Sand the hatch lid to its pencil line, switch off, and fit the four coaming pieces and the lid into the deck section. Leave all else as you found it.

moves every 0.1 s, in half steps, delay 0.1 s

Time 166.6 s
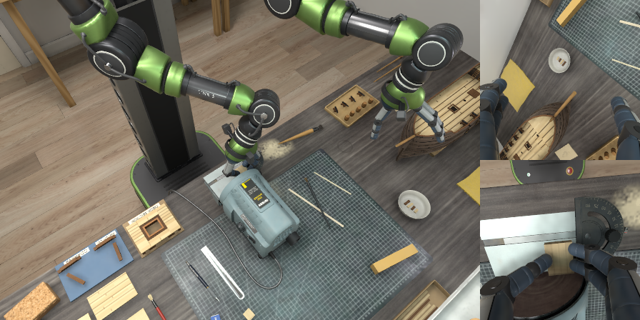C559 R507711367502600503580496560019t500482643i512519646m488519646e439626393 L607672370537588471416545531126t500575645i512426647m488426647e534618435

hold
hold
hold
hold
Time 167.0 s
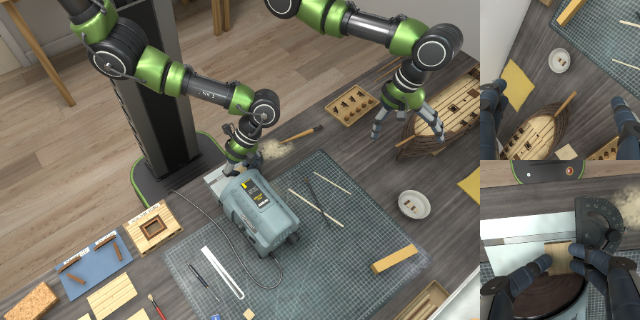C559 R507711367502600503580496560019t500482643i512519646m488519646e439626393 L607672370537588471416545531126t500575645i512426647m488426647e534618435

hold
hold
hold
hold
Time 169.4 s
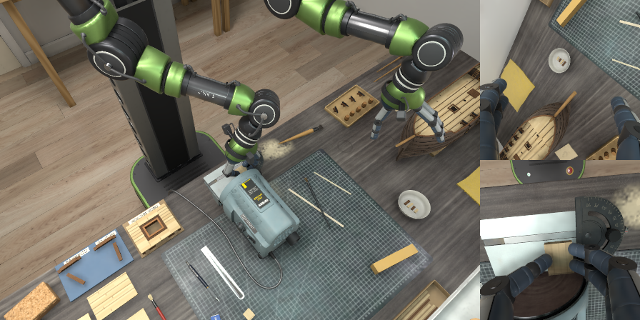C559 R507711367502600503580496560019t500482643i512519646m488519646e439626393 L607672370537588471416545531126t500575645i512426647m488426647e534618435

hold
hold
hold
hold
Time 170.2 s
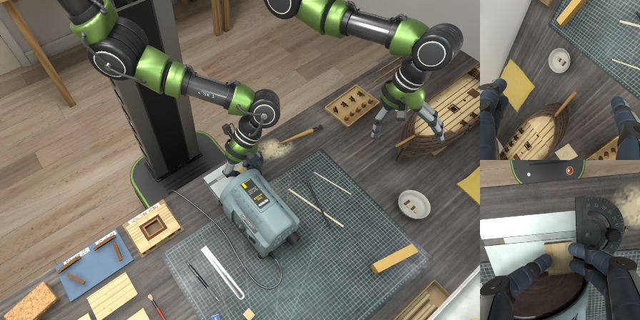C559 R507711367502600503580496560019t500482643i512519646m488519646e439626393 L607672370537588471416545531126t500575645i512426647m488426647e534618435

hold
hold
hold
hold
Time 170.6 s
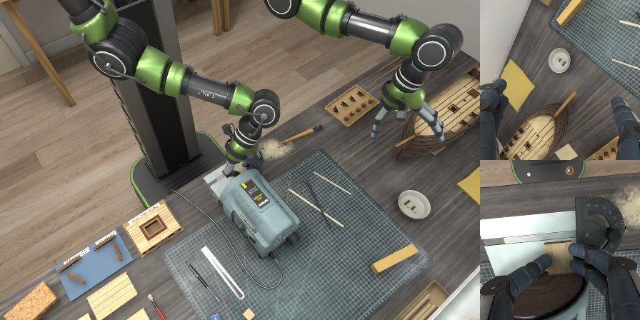C559 R507711367502600503580496560019t500482643i512519646m488519646e439626393 L607672370537588471416545531126t500575645i512426647m488426647e534618435

hold
hold
hold
hold
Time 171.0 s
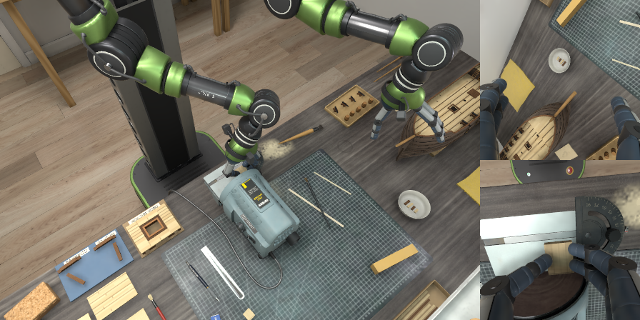C559 R507711367502600503580496560019t500482643i512519646m488519646e439626393 L607672370537588471416545531126t500575645i512426647m488426647e534618435

hold
hold
hold
hold
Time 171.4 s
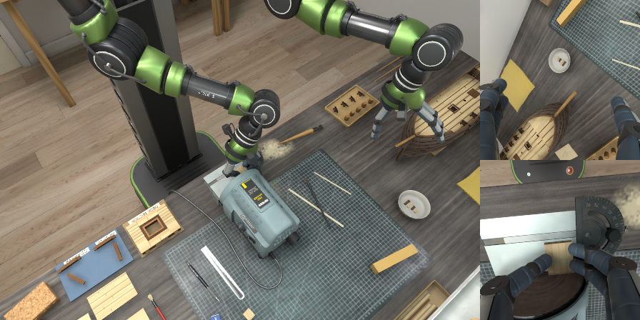C559 R507711367502600503580496560019t500482643i512519646m488519646e439626393 L607672370537588471416545531126t500575645i512426647m488426647e534618435

hold
hold
hold
hold
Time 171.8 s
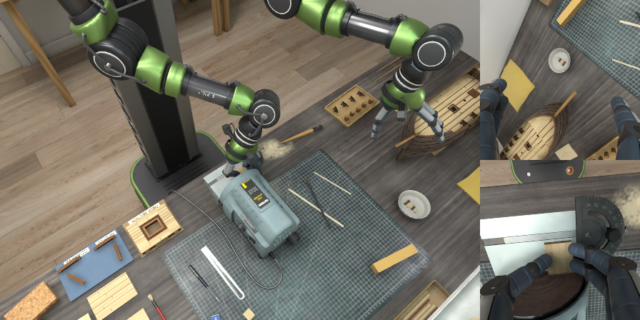C559 R507711367502600503580496560019t500482643i512519646m488519646e439626393 L607672370537588471416545531126t500575645i512426647m488426647e534618435

hold
hold
hold
hold
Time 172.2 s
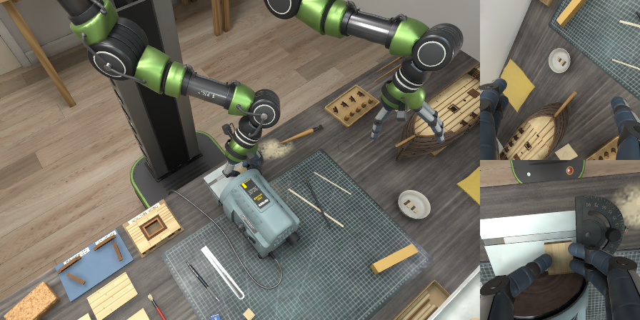C559 R507711367502600503580496560019t500482643i512519646m488519646e439626393 L607672370537588471416545531126t500575645i512426647m488426647e534618435

hold
hold
hold
hold
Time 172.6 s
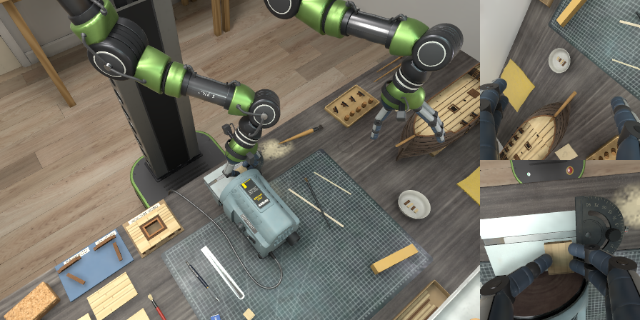C559 R507711367502600503580496560019t500482643i512519646m488519646e439626393 L607672370537588471416545531126t500575645i512426647m488426647e534618435

R504500495
hold
R504500493
hold
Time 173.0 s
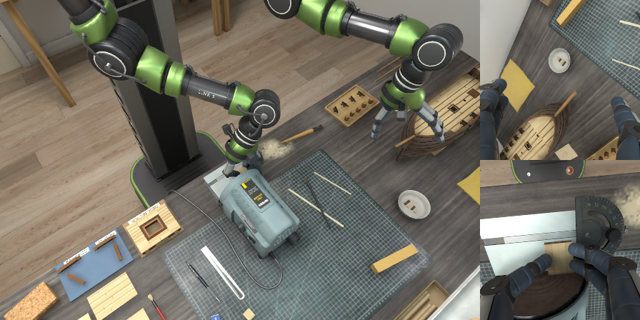C559 R507711367502600503580496560019t500482643i512519646m488518646e440626393 L607672370537588471416545531126t500575645i512426647m488426647e534618435

hold
hold
hold
hold
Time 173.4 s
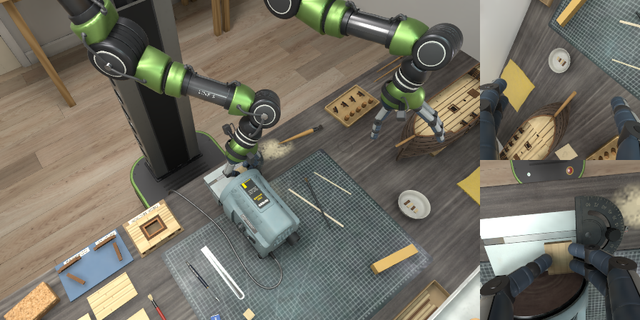C559 R507711367502600503580496560019t500482643i512519646m488519646e440626393 L607672370537588471416545531126t500575645i512426647m488426647e534618435

hold
hold
hold
hold
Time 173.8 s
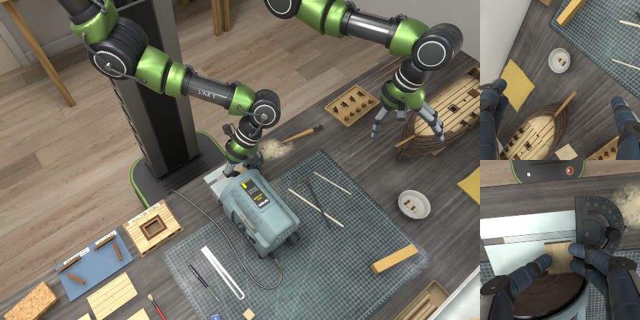C559 R507711367502600503580496560019t500482643i512519646m488519646e440626393 L607672370537588471416545531126t500575645i512426647m488426647e534618435

hold
hold
hold
hold
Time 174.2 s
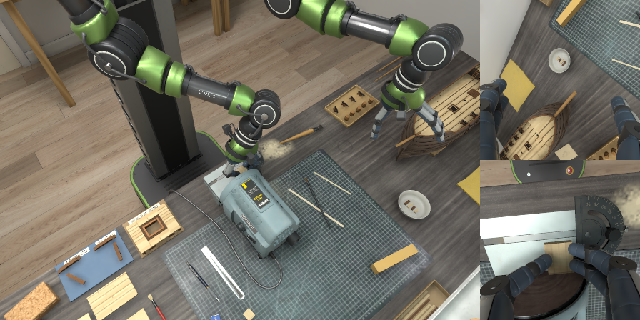C559 R507711367502600503580496560019t500482643i512519646m488519646e440626393 L607672370537588471416545531126t500575645i512426647m488426647e534618435

hold
hold
hold
hold
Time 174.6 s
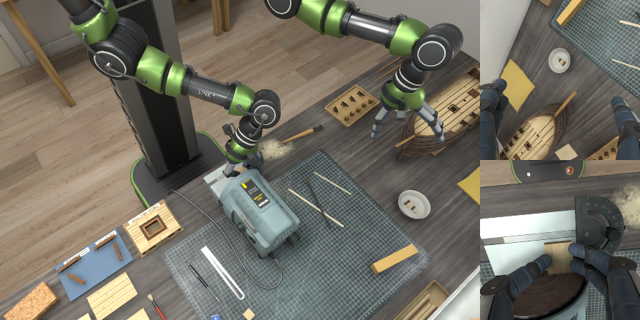C559 R507711367502600503580496560019t500482643i512519646m488519646e440626393 L607672370537588471416545531126t500575645i512426647m488426647e534618435

hold
hold
hold
R501500496
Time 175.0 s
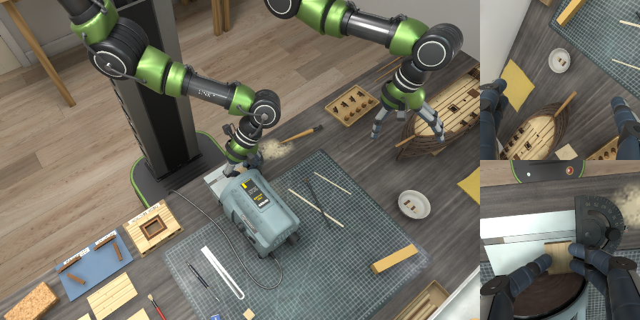C559 R507711367502600503580496560019t500482643i512519646m488519646e440626393 L607672370537588471416545531126t500575645i512426647m488426647e534618435

R492496504
R479494514
R459492516
R443494515
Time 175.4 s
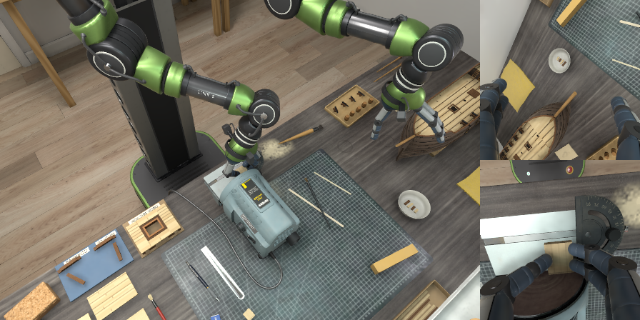C559 R506711367503600503580496560019t500482643i512519646m488518646e436627394 L607672370537588471416545531126t500575645i512426647m488426647e534618435

R440498510
R450504507
R468506502
hold
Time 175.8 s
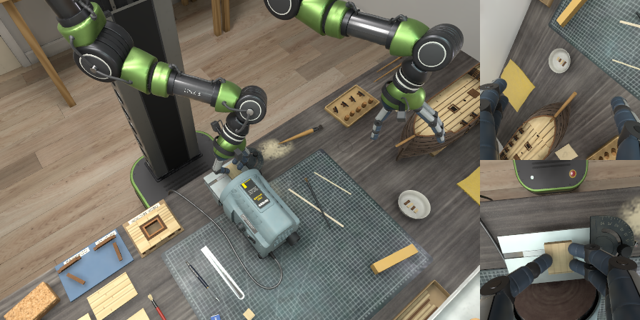C559 R498710369503600502580496560019t500482643i512519646m488518646e428630395 L607671370537588471416545531126t500575645i512426647m488426647e533618435

R494502500
hold
hold
hold
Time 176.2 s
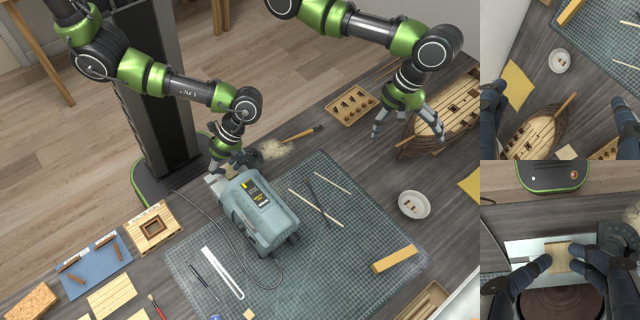C559 R497711369503600502580496560019t500482643i512519646m488518646e428630395 L607672370537588471416545531126t500575645i512426647m488426647e533618435

hold
hold
Ri500482493m500481492
Rt500512495i500490496m500490496
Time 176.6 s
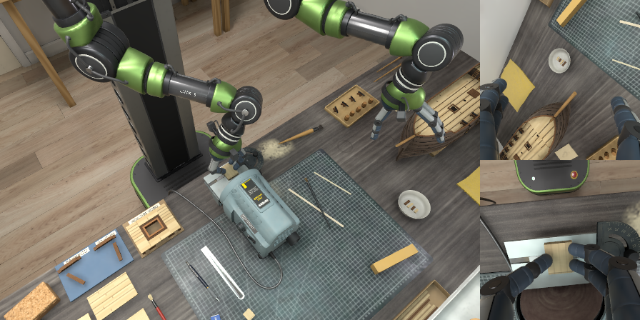C559 R497711369503600502580496560019t500482643i512519646m488518646e428630395 L607672370537588471416545531126t500575645i512426647m488426647e533618435

Rt500496501i500504500m500503500
Rt500487502i500511501m500511500
Rt500485503i500513502m500513501
Rt500484503i500510501m500511501
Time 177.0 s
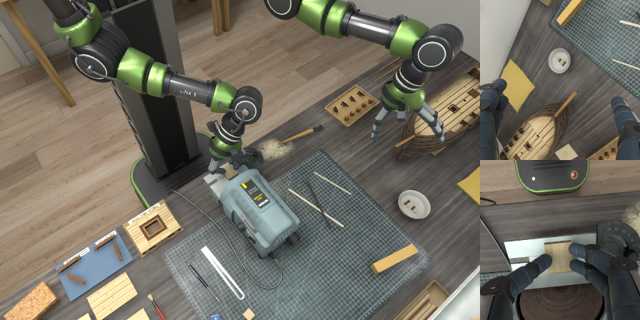C559 R497711369503600502580496560029t500477644i512524646m488523646e428630395 L607672370537588471416545531126t500575645i512426647m488426647e533618435

Ri500504500m500505500
Rt500499500m500501500
Rt500502499
Rt500503499
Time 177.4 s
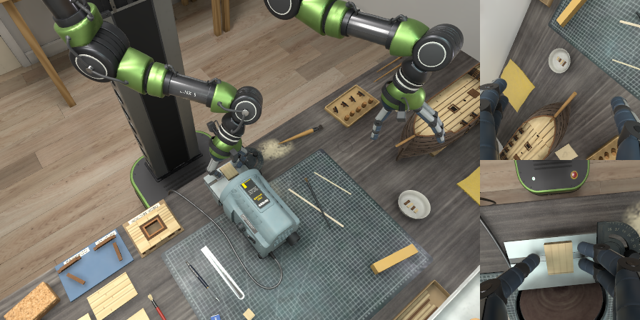C559 R497711369503600502580496560047t500466646i512530646m488531646e428630395 L607672370537588471416545531126t500575645i512426647m488426647e533618435

hold
Rt500501500
hold
hold
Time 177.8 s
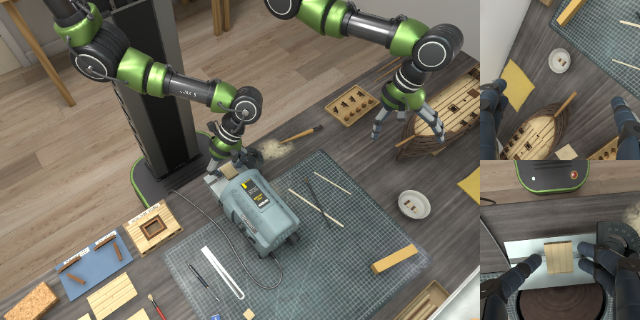C559 R497711369503600502580496560045t500468645i512530646m488530646e428630395 L607672370537588471416545531126t500575645i512426647m488426647e533618435

hold
hold
hold
R496498499
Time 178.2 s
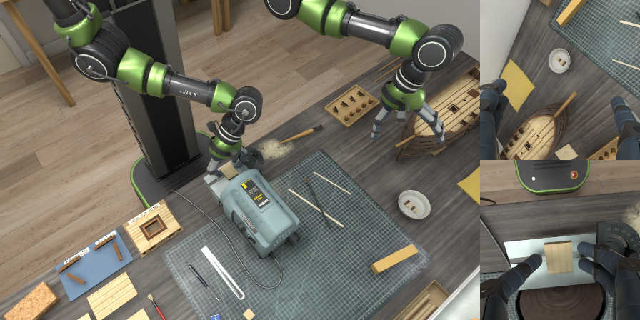C559 R497711369503600502580496560044t500469645i512530646m488530646e428630395 L607672370537588471416545531126t500575645i512426647m488426647e533618435

hold
hold
hold
hold
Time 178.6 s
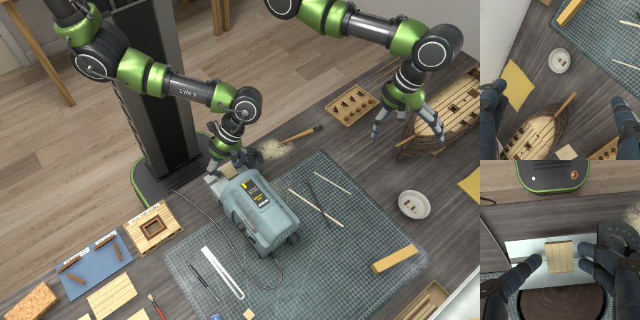C559 R496711369503600502580496560044t500469645i512530646m488530646e427630395 L607672370537588471416545531126t500575645i512426647m488426647e533618435

R497500501
hold
hold
hold
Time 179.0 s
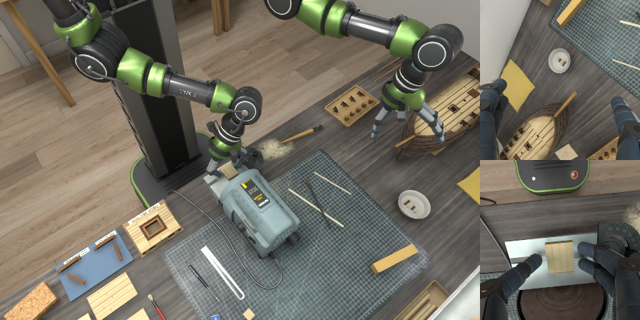C559 R496711369503600502580496560044t500469645i512530646m488530646e427630395 L607672370537588471416545531126t500575645i512426647m488426647e533618435

hold
hold
hold
hold
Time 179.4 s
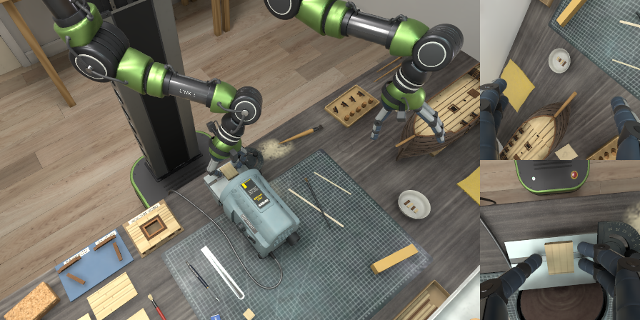C559 R496711369503600502580496560044t500469645i512530646m488530646e427630395 L607672370537588471416545531126t500575645i512426647m488426647e533618435

R487474494499506496500t500506500i500495500m500494500
R474456483499516491500t500510500m500490500
R442456458501540477500t500505500m500495500
R412474434503566463500t500505500i500495500m500495500
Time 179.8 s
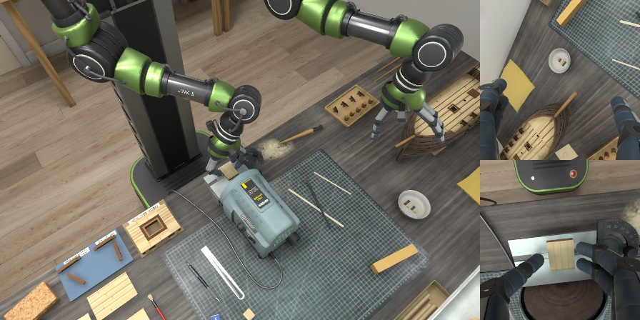C559 R495707368506600502582494557033t500475645i512526646m488524647e422631396 L607672370537588471416545531126t500575645i512426647m488426647e533618435

R392494411509586452500i500495500m500497500
R391504400515594446500
R414514395523596442500t500505499i500497499m500496499
R444522392527596441500t500501500i500499500m500499500
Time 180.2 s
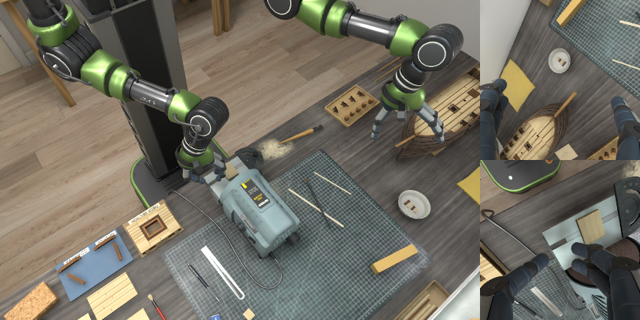C559 R480706354530595500594470517026t500478645i512522646m488521646e405633401 L607672370537588471416545531126t500575645i512426647m488426647e533618435

R483534388536594440500t500505498i500497499m500496499
R518542384542590440500t500499501i500500501m500501501
R549548379549586438500
R567550381553578437500t500497501
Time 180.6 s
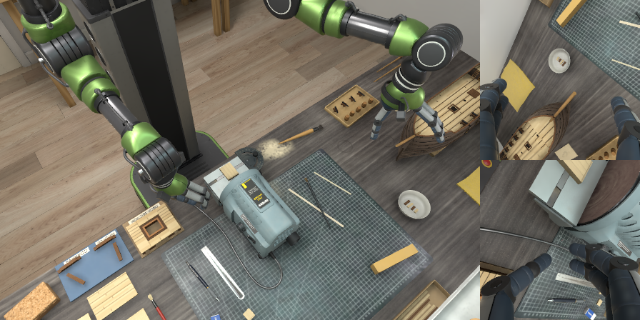C559 R479711337558581496575444464022t500481645i512520646m488519646e409633396 L607672370537588471416545531126t500575645i512426647m488426647e534618435

R573548395549566444500m500501500
R573544414542550454500
R573538441528532471500
R572532464
